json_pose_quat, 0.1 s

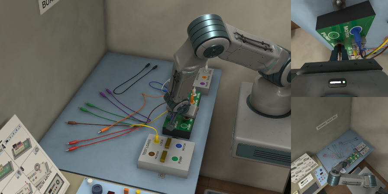R 358 -27 61, -11 -63 -77, 98 -18 1, 10. Base. Camera 214 1172 1008, 21 -78 -58, -96 -26 1
{"arm": {"position": [0.358, -0.027, 0.061], "rotation": [0.223, 0.724, 0.600, -0.259], "gripper": 0.010}, "base": [0.000, 0.000, 0.000]}

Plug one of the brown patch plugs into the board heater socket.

{"arm": {"position": [0.358, -0.026, 0.062], "gripper": 0.022}}
